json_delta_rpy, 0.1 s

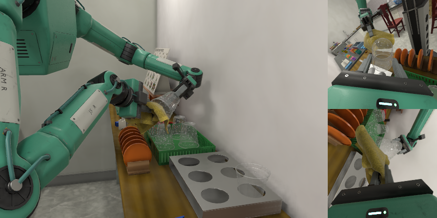R 391 9 259, 60 68 -42, 10 46 89, 12. L 488 176 252, -58 -76 -29, -48 61 -64, 58. Base. Camera 347 -817 452, 11 97 -23, 99 -11 0

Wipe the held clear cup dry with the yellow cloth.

{"right": {"position": {"x": -2.5, "y": 6.8, "z": 6.2}, "rotation": {"roll": 3.4, "pitch": -1.7, "yaw": 0.8}, "grip": 0.07}, "left": {"position": {"x": -2.2, "y": -0.2, "z": 1.5}, "rotation": {"roll": -3.1, "pitch": 2.8, "yaw": 0.4}, "grip": 0.51}}
